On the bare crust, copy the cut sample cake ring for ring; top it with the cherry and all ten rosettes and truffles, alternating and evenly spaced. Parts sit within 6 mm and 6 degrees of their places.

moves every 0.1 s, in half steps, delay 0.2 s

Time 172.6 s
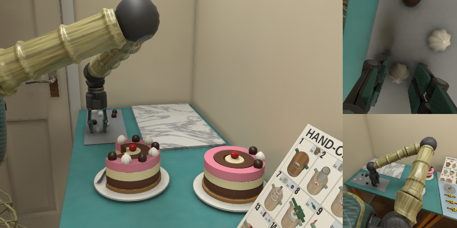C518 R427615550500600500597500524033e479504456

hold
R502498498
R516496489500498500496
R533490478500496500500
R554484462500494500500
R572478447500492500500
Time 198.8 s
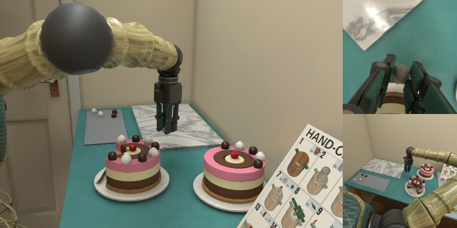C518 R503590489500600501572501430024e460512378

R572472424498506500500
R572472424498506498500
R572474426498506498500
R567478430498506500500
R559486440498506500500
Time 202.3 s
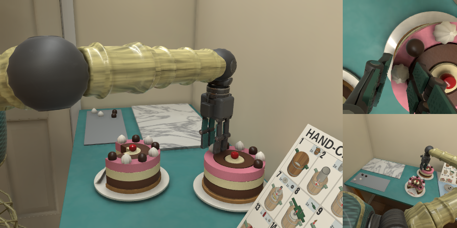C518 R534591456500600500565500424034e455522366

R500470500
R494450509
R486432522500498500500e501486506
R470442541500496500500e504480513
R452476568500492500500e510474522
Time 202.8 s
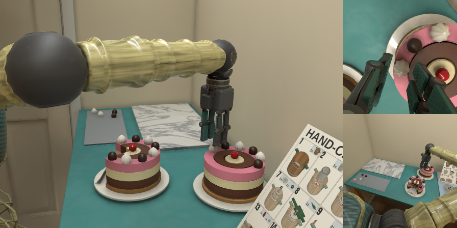C518 R532579459500600500566500425034e454520366

R441504584498490500500
R438516588498492502500
R438518588500492502500
R438516588502492500500
R438514588502492500500
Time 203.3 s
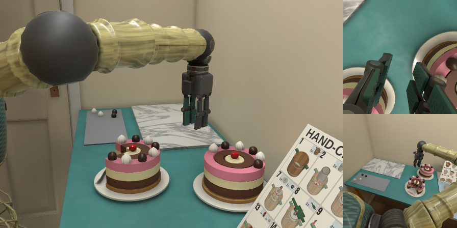C518 R518580479500600499571499430034e458512375

R438516588502490500500
R438516588502490500500
R438518588502492500500e525478562
R440516588502492500500e525480568
R440516588502492502500
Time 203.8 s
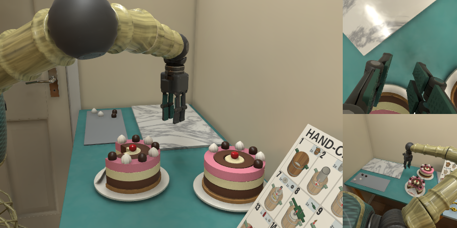C518 R501585502501600500577499436034e464504391

R438516588502492500500
R438518588500492500500
R438516588500490500500
R438516588502490500500
R440516588502492500500
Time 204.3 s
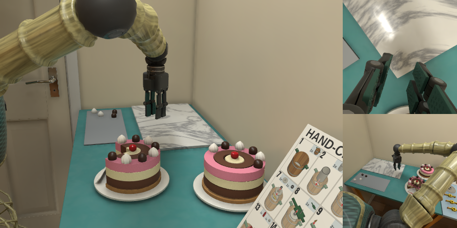C518 R485589526500600499582499443034e470496413

R440516588502492500500
R440516588502492500500e513494590
R438516588502492502500
R438518588502490502500
R440518588502490500500
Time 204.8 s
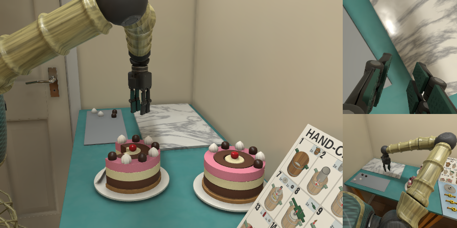C518 R468594550500600499586500449034e473492438

R440516588502492500500
R438516588502492500500
R440516588502492500500
R440516588502490500500
R440516586502490500500
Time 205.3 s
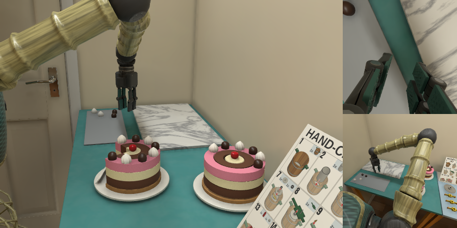C518 R452598574500600499590500457034e472492466

R443516583500492500500
R449518574500494500500
R457520561502496500500
R469520543502496500500
R480518527
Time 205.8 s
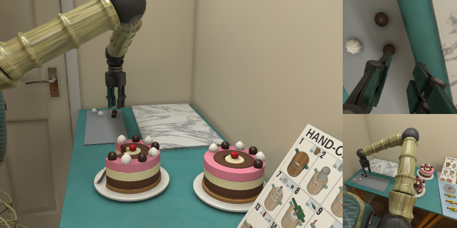C518 R437604596500600499593500463034e467495490

R491512517
hold
hold
hold
hold
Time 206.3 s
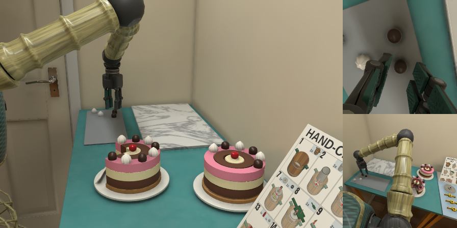C518 R435606598500600500593500464034e466496495

hold
R500502498
hold
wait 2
R500514498
R500526498
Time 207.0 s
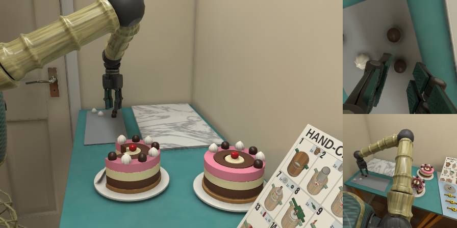C518 R435606598500600500593500464034e466496494

R500534498
R500534500
R500526500
R500516500
R500508500
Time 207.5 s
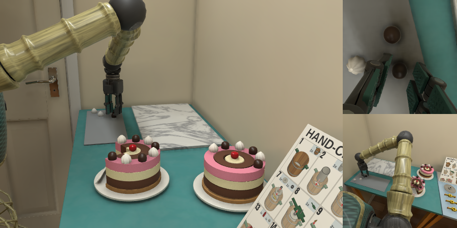C518 R435614598499600500593500464034e467500497

hold
hold
R498500500500500498485
hold
R500498500500500500500
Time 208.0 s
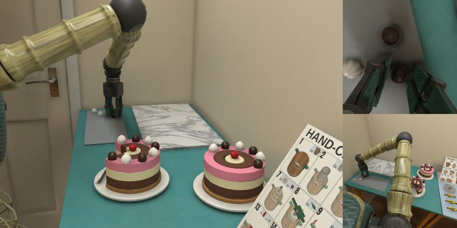C518 R435615598500600500593500464034e467501497

R500498500500500500496
R500490500
R498472500
R506454489
R518442469
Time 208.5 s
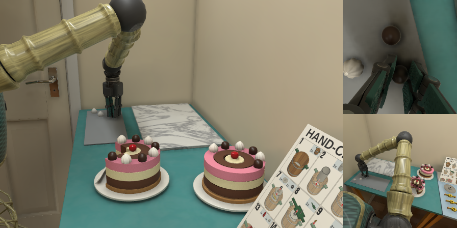C518 R435614598500600500593500464022e467499496

R533448445
R548468424500500502500
R556482413
R557486409
R557484409
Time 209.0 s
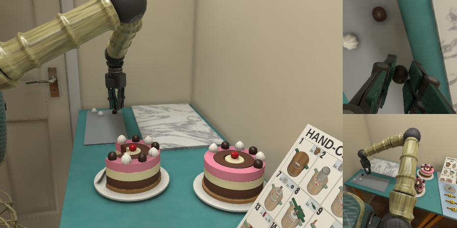C518 R443602584500600501593500464022e471493476

R557486409
R557484409e510504396
R557486409e508510396
R557486409
R556484411
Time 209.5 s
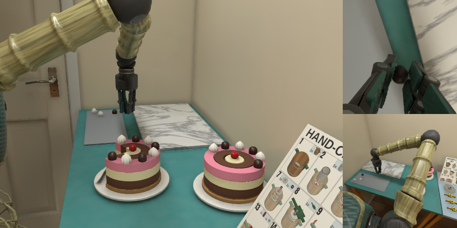C518 R459598559500600501593500464022e474494446

R557484409
R557484409
R557484409
R557486409
R557484409
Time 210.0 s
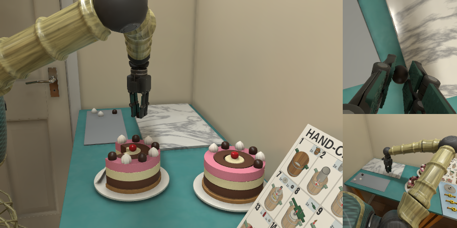C518 R476593532500600501593501464022e472497418

R559484410
R559484410e477534410
R557484409
R557486409
R556484411
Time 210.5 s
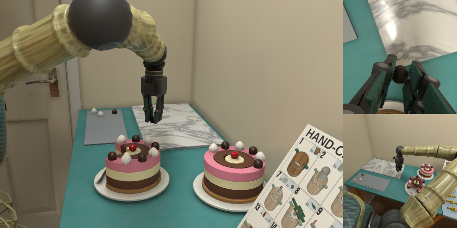C518 R490590509500600501593501464022e466506392

R556484411
R559482410
R559484410
R557484409
R559484410
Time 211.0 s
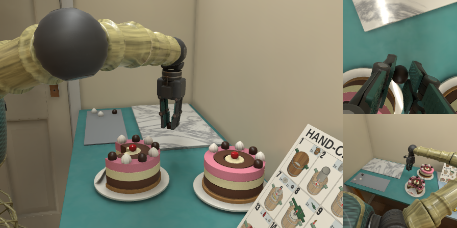C518 R505586485500600501593501464022e458516373

R559484410
R556484411
R554486413
R550490422500500498500
R541498435
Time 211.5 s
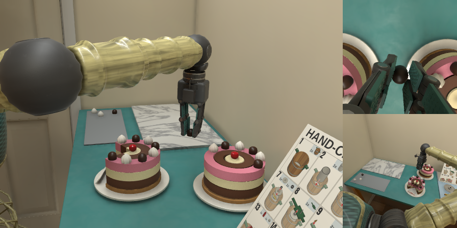C518 R520582460499600500593501464022e451525361

R532504453
R520510469
R511508484
R503504496498500500500
hold
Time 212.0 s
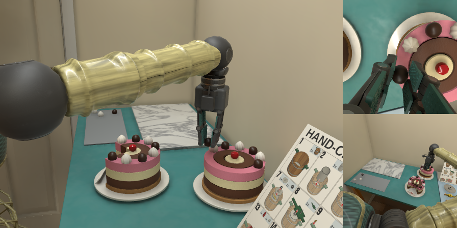C518 R529583446500600501593500464022e448530357

hold
R498496502
R498502502
R498516500
R500526498
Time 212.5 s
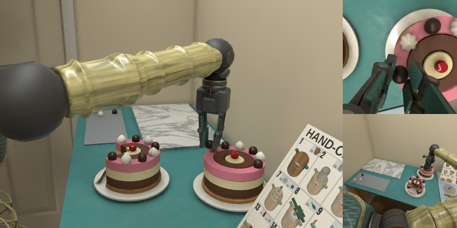C518 R529583446500600500593500464022e448530357

R500528500
R500522502
R497516504
R497508504
hold
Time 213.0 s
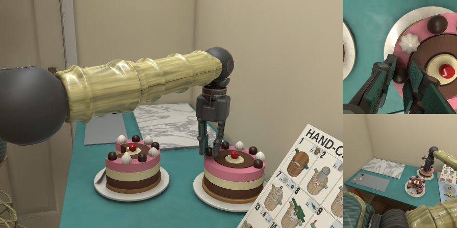C518 R530590445500600500593500464022e449532357

R498498502
hold
hold
R500500500500500500510
R500500500500500500509
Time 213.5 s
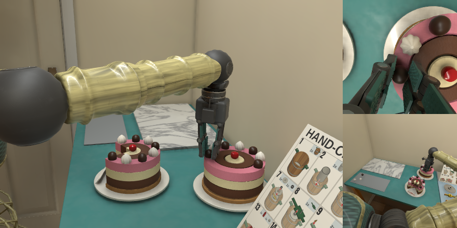C518 R529590446500600500593500464022e448532357

hold
hold
R498486502
R498470502
R491456513500500500508
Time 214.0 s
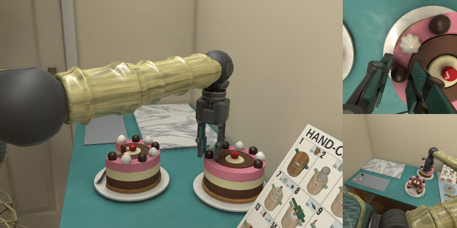C518 R529590445500600500593500464031e448532357

R478448530
R461460553e509480514
R445486575e515482519
R438506588
R436512589
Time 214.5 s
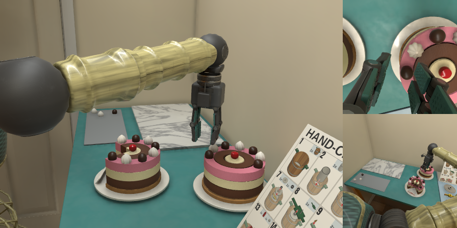C518 R522580456500600500593500464039e450527360

R436510589
R436512589
R436512589
R436512589
R436512589
